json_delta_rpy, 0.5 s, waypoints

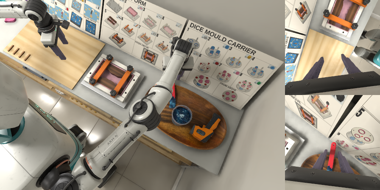R 651 -219 64, 0 0 -100, 63 -78 0, 45. L 394 258 148, 0 0 -100, -76 -65 0, 75. Base. Camera 239 -361 962, 25 21 -94, 64 -77 0

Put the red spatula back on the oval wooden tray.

{"right": {"position": {"x": 1.4, "y": 1.0, "z": -38.4}, "rotation": {"roll": -0.1, "pitch": 0.2, "yaw": 0.0}}, "left": {"position": {"x": 0.5, "y": -0.2, "z": -0.2}}}
